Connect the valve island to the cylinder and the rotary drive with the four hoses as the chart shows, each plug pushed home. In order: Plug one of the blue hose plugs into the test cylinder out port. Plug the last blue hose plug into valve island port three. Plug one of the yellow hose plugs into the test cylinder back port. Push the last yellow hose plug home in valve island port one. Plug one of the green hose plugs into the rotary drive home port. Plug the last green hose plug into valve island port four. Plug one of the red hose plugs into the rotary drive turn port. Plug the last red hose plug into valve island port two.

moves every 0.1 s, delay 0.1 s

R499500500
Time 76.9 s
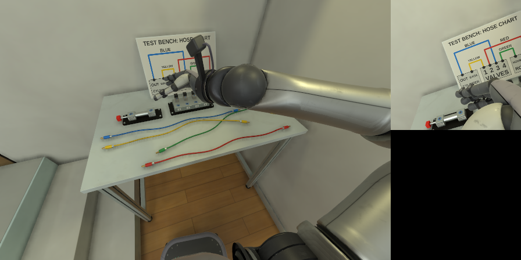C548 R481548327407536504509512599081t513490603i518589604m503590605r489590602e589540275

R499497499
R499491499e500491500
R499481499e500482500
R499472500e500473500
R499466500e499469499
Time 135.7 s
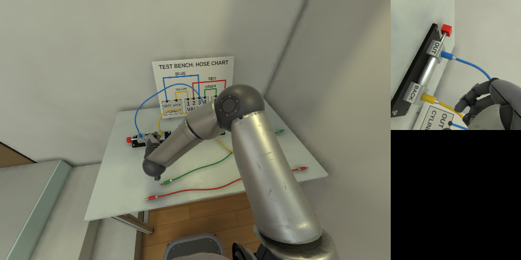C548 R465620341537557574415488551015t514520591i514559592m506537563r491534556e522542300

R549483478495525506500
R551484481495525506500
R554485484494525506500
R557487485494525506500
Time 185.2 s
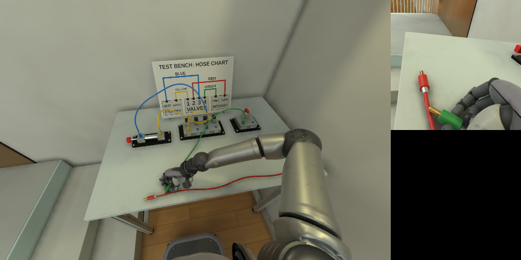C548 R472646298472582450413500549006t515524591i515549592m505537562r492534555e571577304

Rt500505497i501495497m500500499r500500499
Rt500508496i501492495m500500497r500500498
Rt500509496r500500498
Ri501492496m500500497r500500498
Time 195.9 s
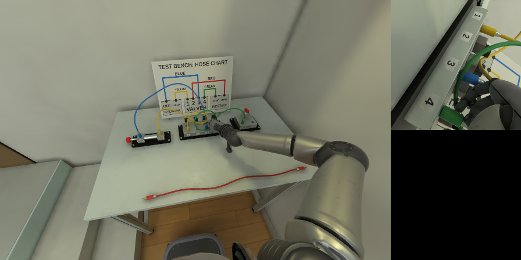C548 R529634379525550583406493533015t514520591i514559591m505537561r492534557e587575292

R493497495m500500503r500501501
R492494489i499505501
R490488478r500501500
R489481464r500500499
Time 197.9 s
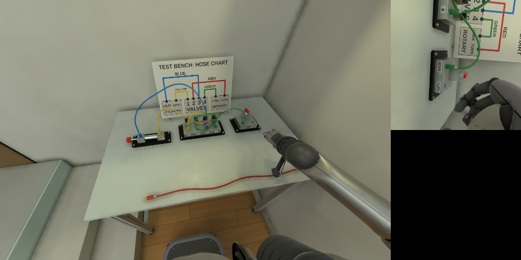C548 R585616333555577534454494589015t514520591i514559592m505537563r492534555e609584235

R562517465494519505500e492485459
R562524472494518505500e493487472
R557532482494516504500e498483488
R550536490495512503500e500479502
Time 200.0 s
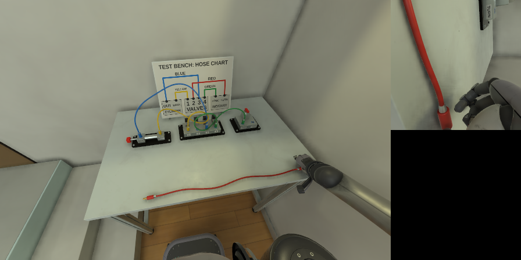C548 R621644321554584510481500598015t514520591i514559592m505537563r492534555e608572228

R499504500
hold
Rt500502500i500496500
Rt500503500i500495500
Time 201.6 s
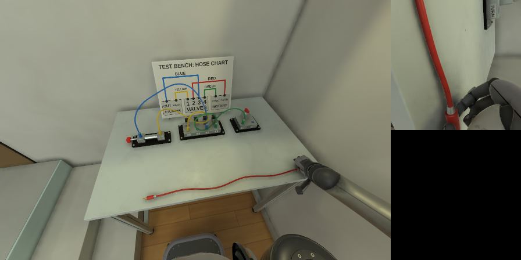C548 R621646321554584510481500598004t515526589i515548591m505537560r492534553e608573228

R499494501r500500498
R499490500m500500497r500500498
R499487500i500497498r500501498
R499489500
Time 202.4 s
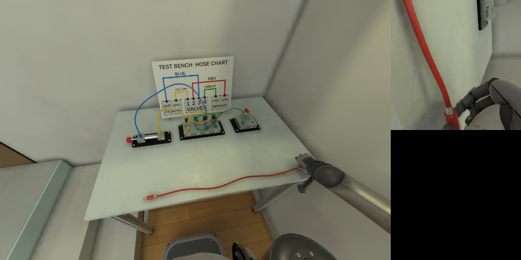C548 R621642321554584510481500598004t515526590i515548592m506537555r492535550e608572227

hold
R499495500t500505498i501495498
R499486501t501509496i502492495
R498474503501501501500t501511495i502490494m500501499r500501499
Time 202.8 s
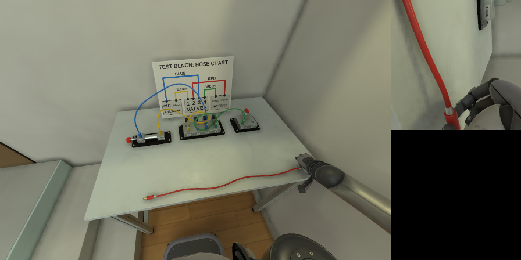C548 R621642321554584510481500598004t515526590i515548592m506537555r492535550e608571227

R496459506502503503500t501512495i502489494m500501498r500501498
R493451509505506506500
R491449513508509510500
R489454516511512514500m500500499
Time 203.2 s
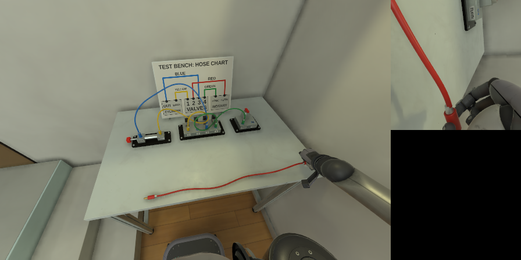C548 R620632322552585510484498599003t515527590i515548592m506538554r492536548e607569225

R488461518512513516500
R488467519513514517500
R487472519513514517500
R487476520513515517500
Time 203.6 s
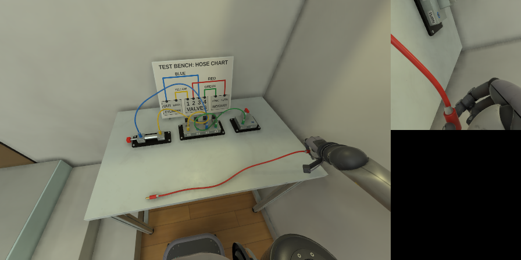C548 R616619328539591515499484599003t515527590i515548592m506538553r492536548e607570225

R487480520513515517500
R487483520514515517500
R487486520514514517500
R487488520514514517500
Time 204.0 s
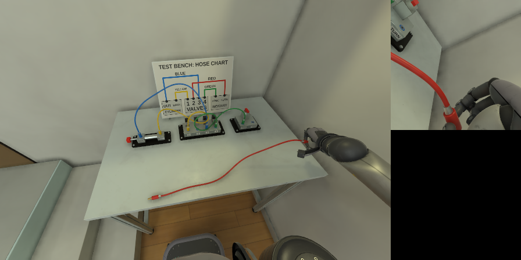C548 R613613333527594522516474595003t515527590i515548592m506538553r492536548e608573228

R486489520514514517500
R486491520513515517500
R486493520513515518500
R486494521513515518500
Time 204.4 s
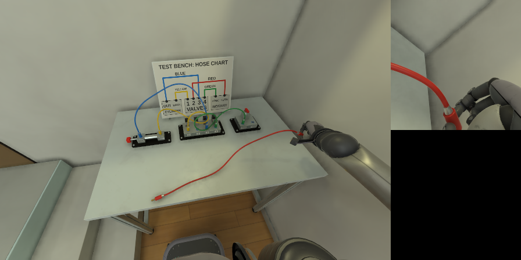C548 R608609340513594533536465586003t515527590i515548592m506538553r492536548e609575231

R486496521514515517500
R486497521514514517500
R486499521514514517500
R486500521513514517500
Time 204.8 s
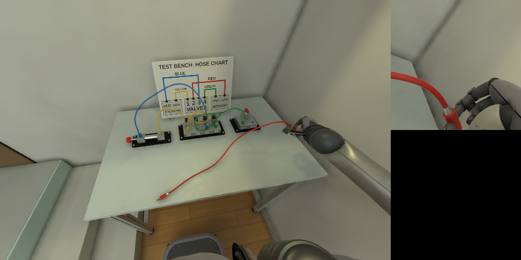C548 R603608347501589546559462572003t514527590i515548592m506538553r492536548e609577237

R486501521513515517500
R485503521513515517500
R485504522514515517500
R485506522514515517500
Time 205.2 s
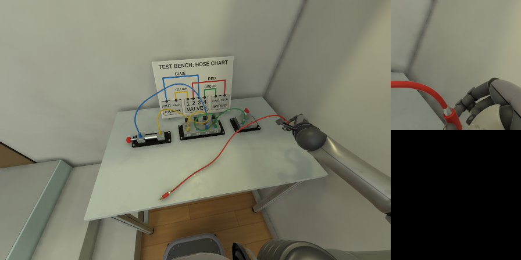C548 R599608354493581559575466556003t514527590i515548592m506538553r492536548e609578244

R485507522514515517500
R485509522514515518500
R485511522513515517500
R485514523513514517500
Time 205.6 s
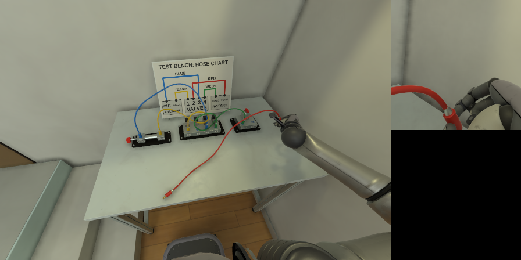C548 R594610362490569572589474538003t514527590i515548592m506538553r492536548e608578253

R485516523513514517500
R486520523513514517500
R486522523513514517500
R487525521511512514500t503510496i502489493r500501499
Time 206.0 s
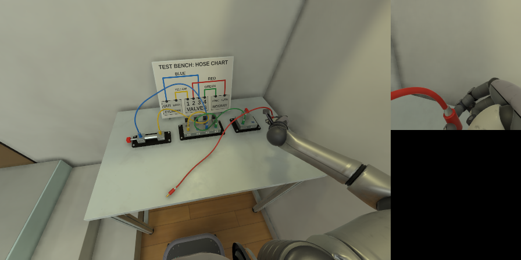C548 R590614369490556582597488521003t514527590i515548592m506538553r492536548e605577264

R490526519508509510500
R492525515505505506500
R495522512
R497517507501501501500
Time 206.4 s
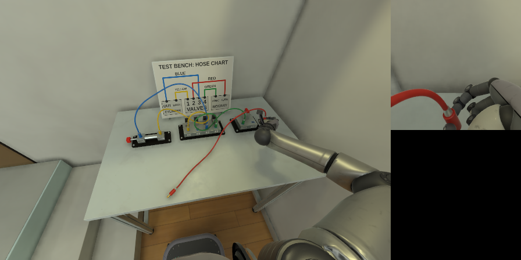C548 R587622376492546588600499509003t514527590i518547592m506538553r492537547e601579274

R498510504
hold
hold
hold
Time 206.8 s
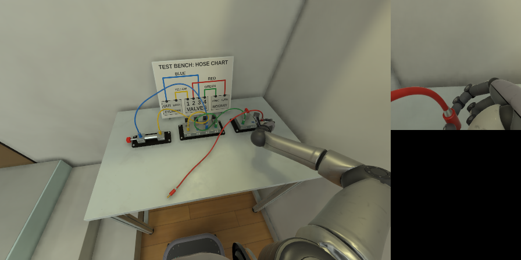C548 R586627378493546589600500508003t514527590i518547592m506538553r492537547e599580277

Rt504511496i500489493
hold
hold
hold
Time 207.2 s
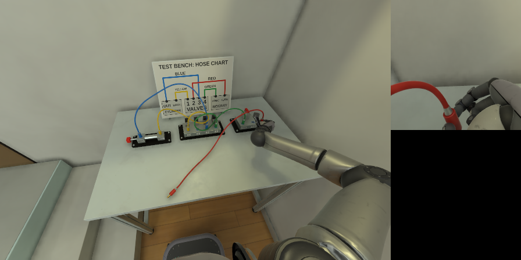C548 R586627378493546589600500508004t515527591i515547592m506538553r492537547e599580278

hold
Rt501511495i502490494
hold
hold
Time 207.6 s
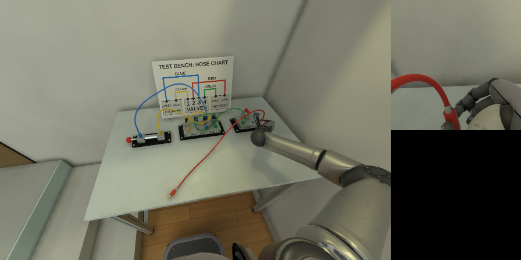C548 R586627378493546589600500508003t517527591i515547592m506538553r492537547e599580278

Ri501489493
hold
hold
hold
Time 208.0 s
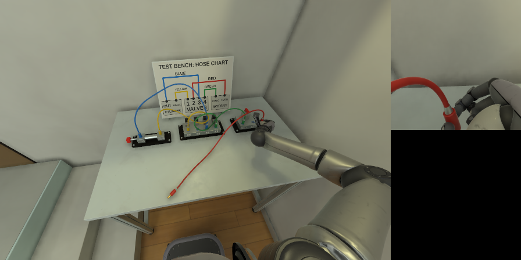C548 R586627378493546589600500508003t516527591i515547592m506538553r492537547e599580278

hold
hold
Rt501512494
Rt501511495i502490494
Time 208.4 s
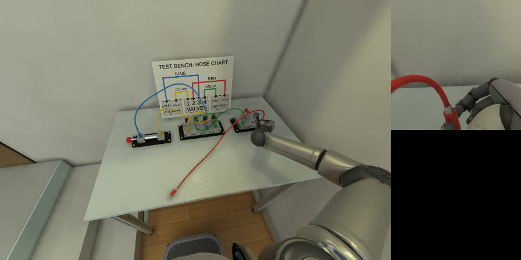C548 R586627378493546589600500508003t516527591i515547592m506538553r492537547e599580278

hold
hold
Ri501489493
hold
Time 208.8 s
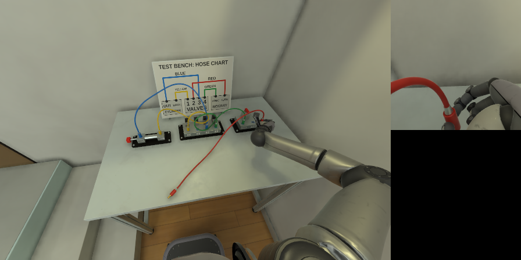C548 R586627378493546589600500508003t516527591i517548592m506538553r492537547e599580278

hold
hold
hold
hold
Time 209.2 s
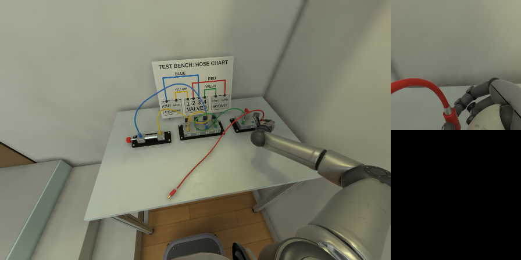C548 R586627378493546589600500508003t516527591i517548592m506538553r492537547e599580278

hold
hold
hold
hold
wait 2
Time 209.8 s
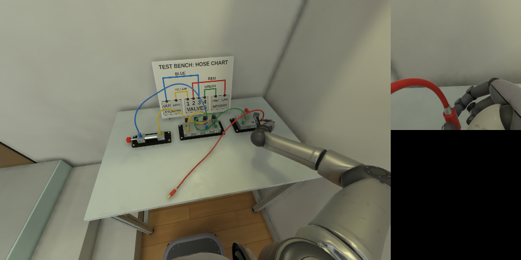C548 R586627378493546589600500508003t516527591i517548592m506538553r492537547e599580278

hold
hold
hold
hold
hold
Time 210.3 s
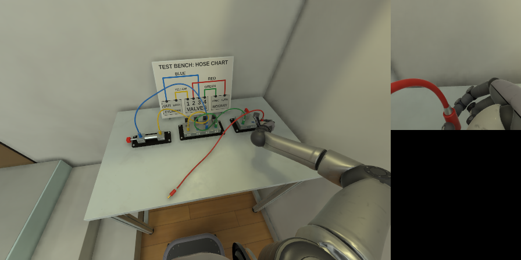C548 R586627378493546589600500508003t516527591i517548592m506538553r492537547e599580278

hold
hold
hold
hold
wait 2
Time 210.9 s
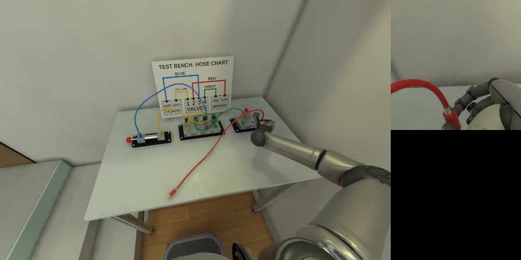C548 R586627378493546589600500508003t516527591i517548592m506538553r492537547e599580278

R496500506
R492501513501500501500
R489503520502500502500
R487504523502500502500
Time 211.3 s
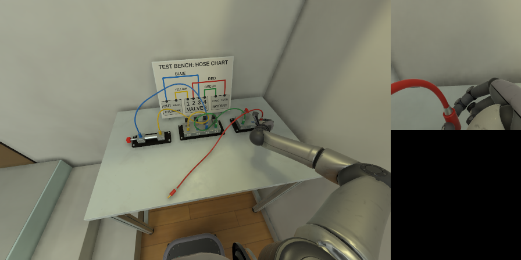C548 R585627381492545589600500508003t516527591i517548592m506538553r492537547e598580279

R489507521503500502500
R491508517503500502500
R494507510
hold
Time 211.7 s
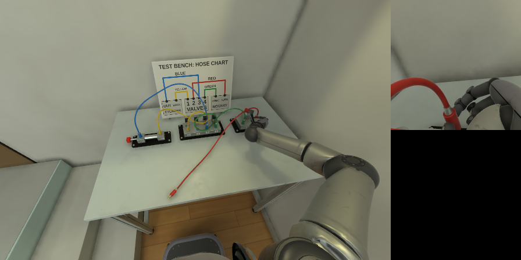C548 R582630387491542590600502508003t516527591i517548592m506538553r492537547e593581285

hold
hold
hold
hold
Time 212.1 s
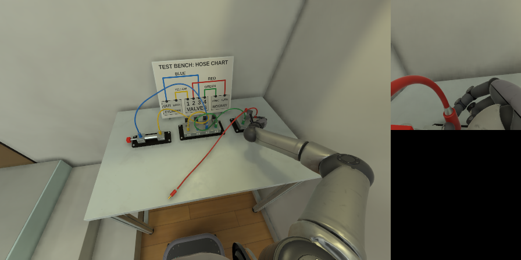C548 R582630388491542590600503508003t516527591i517548592m506538553r492537547e592582286

hold
hold
R499499499
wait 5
Rt503511495
hold
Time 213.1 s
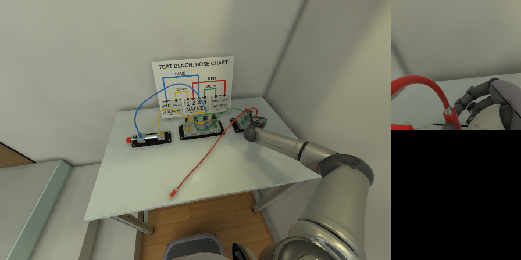C548 R582630388491542590600503508003t516527591i517548592m506538553r492537547e592582286

hold
hold
hold
hold
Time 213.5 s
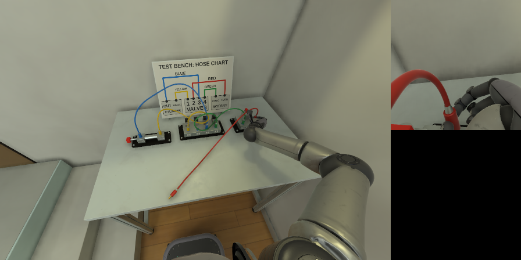C548 R582630388491542590600503508003t517527591i517547592m506538553r492537547e592582286

hold
hold
hold
hold
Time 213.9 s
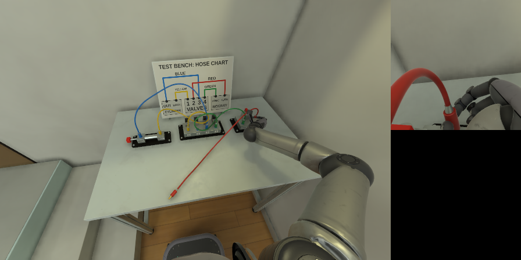C548 R582630388491542590600503508003t517527591i517547591m506538553r492537547e592582286

hold
hold
hold
hold
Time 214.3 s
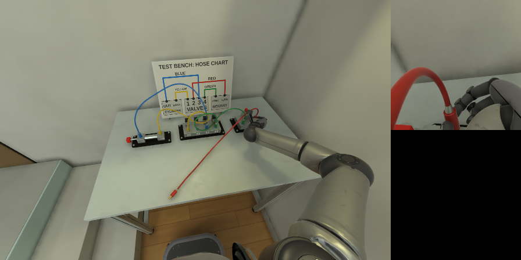C548 R582630388491542590600503508003t518527591i517547591m506538553r492537547e592582286

hold
hold
hold
hold
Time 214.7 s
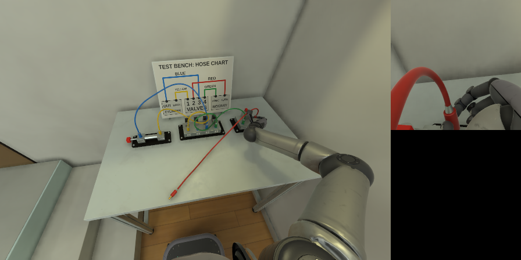C548 R582630388491542590600503508003t518527591i517547591m506538553r492537547e592582286

hold
Rt500511495
hold
hold
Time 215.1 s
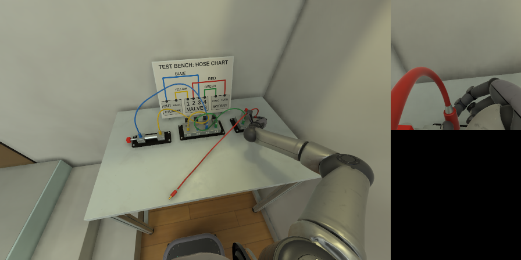C548 R582630388491542590600503508003t517527591i517547591m506538553r492537547e592582286

hold
hold
hold
hold
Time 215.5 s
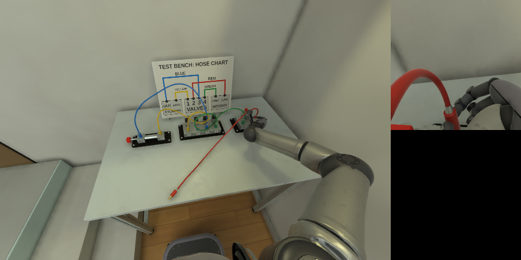C548 R582630388491542590600503508003t517527591i517547591m506538553r492537547e592582286

hold
hold
hold
hold
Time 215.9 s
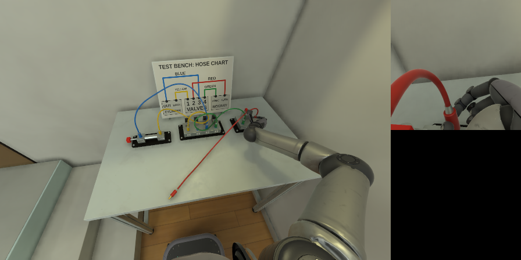C548 R582630388491542590600503508003t517527591i517547591m506538553r492537547e592582286

hold
hold
hold
hold
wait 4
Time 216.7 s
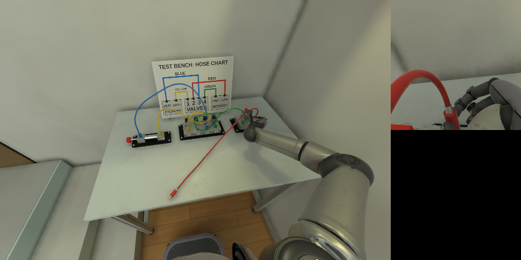C548 R582630388491542590600503508003t517527591i517547591m506538553r492537547e592582286

hold
R499499499497500497500
R499500499495500494500
R499501499495500494500
R499503499
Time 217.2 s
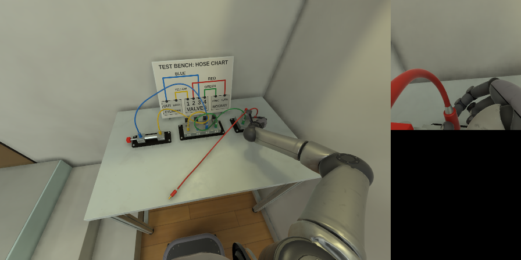C548 R582630388492544589600501508003t517527591i517547591m506538553r492537547e592581287

R499504499
R499505499
R499504499
R499503499
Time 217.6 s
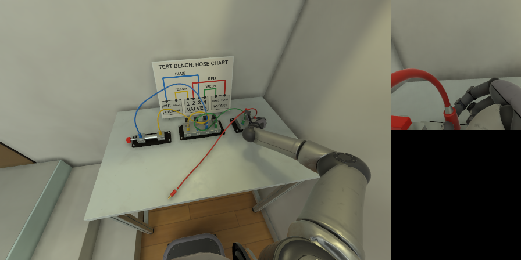C548 R582632388494547588600498508003t517527591i517547591m506538553r492537547e591582287

R499502499t499511495
R499501499499500500500e501504498
R499502499495500500500
R500502499491500499500
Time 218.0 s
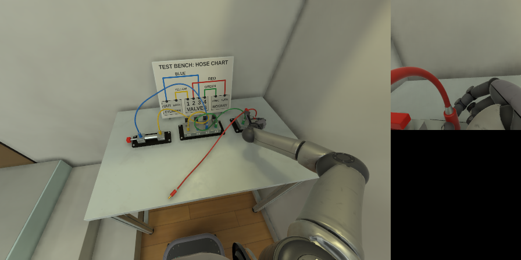C548 R582633388494547588600498508003t516527591i517548592m506538553r492537547e591582288

R500503500489500499500t500512494i501488493
R499504500489500499500t501515492i502486491
R499504500492500500500t501517491i502484489
Rt502519490i503483488
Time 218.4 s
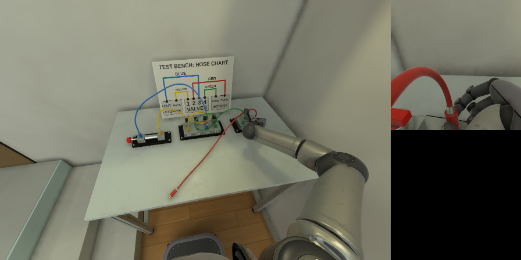C548 R582634388494556583600498509003t516527590i516548592m506538553r492537547e591582288

Rt502520488i504481485
Rt502522486i505479483
R498502498499499500500
hold
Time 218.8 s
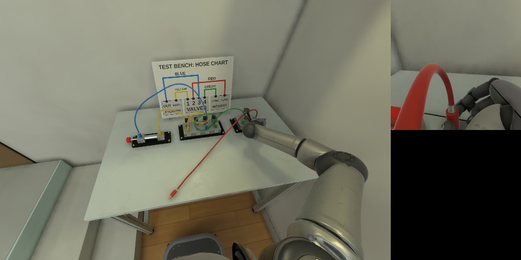C548 R582635388494558581600498508003t517528590i515548592m506538553r492537547e590582288

hold
hold
R497501499500500494500
R496502498501500488500
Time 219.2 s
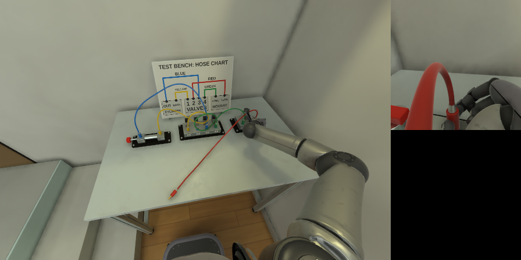C548 R582635388494558581600498509002t517528590i515548592m506538553r492537547e591582288

R495505499501500487500
R495508499
R496512499500500495500t500521487
R496515499499500497500
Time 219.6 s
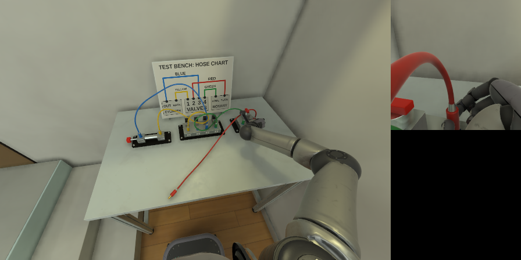C548 R582635388501557582599487509002t518528590i515548592m506538553r492537547e589582290

R496517498499500497500
R496519499
R496518499499500497500
R496513499
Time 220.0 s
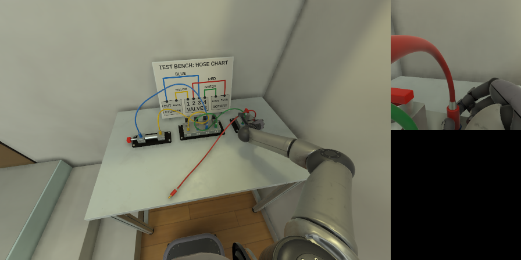C548 R582637389503557582598483508001t519529589i515549592m506538553r492537547e587584292

R498506499498499502500
R499500498497499507500
R499499498498499508500
R499499498
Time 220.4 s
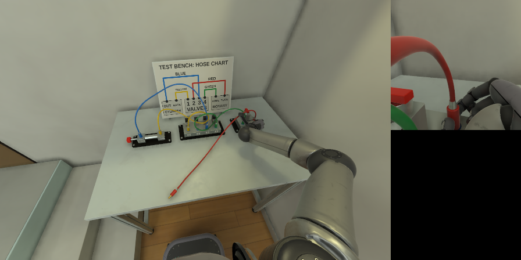C548 R582637388501558582599485509001t519529589i515549592m506538553r492537547e588583291

hold
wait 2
R499498499
R499497499t500516490i504482488
Rt500506497i501493497
